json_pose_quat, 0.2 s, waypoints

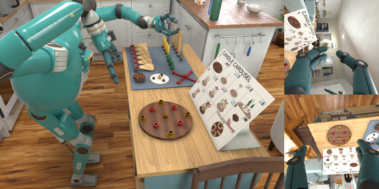R 334 -387 338, 34 0 -94, 0 100 0, 126, tips 0 -75 146, 12 74 147, -12 74 147. L 619 -20 361, 61 -78 17, -14 11 98, 22, tips 0 20 146, 12 -19 147, -12 -19 147. Base. Camera 376 -1073 728, 6 80 -60, 100 -7 1
{"right": {"position": [0.334, -0.387, 0.338], "rotation": [0.174, -0.002, 0.985, 0.000], "gripper": 0.126, "thumb": [0.000, -0.075, 0.146], "index": [0.012, 0.074, 0.147], "middle": [-0.012, 0.074, 0.147]}, "left": {"position": [0.619, -0.020, 0.361], "rotation": [0.718, 0.612, 0.197, 0.266], "gripper": 0.022, "thumb": [0.000, 0.020, 0.146], "index": [0.012, -0.019, 0.147], "middle": [-0.012, -0.019, 0.147]}, "base": [0.000, 0.000, 0.000]}

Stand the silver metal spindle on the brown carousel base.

{"right": {"position": [0.334, -0.387, 0.339]}, "left": {"position": [0.644, 0.017, 0.321], "rotation": [0.622, 0.660, 0.207, 0.367]}}
